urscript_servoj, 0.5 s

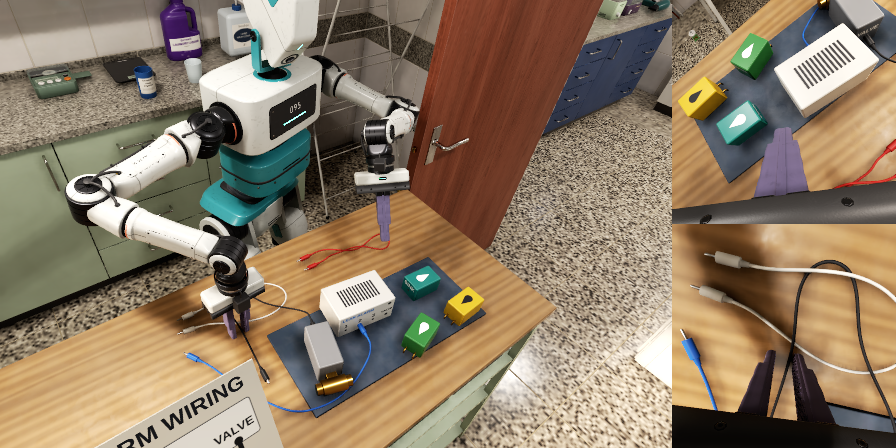R joints 63 91 -72 112 -93 81 -143, 348 -466 14, 0 0 -100, 29 96 0, 23. L joints 82 5 -70 90 -119 87 25, 521 -103 152, 39 -30 -87, -78 -61 -13, 0. Torso joints 374. Base. Camera 811 -858 919, -37 63 -68, 83 56 8
servoj([1.1028, 1.5933, -1.2604, 1.9464, -1.6194, 1.4200, -2.4913]) # right
rq_move(210) # right
servoj([1.4271, 0.0935, -1.2144, 1.5629, -2.0687, 1.5266, 0.4291]) # left
rq_move(255) # left
set_torso([0.374])
set_base([0.000, 0.000, 0.0000])

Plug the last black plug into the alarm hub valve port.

servoj([1.2023, 1.5116, -1.1272, 1.8282, -1.5731, 1.6472, -2.5055]) # right
servoj([1.4269, 0.0929, -1.2145, 1.5609, -2.0685, 1.5259, 0.4280]) # left
set_base([0.000, 0.000, -0.0002])
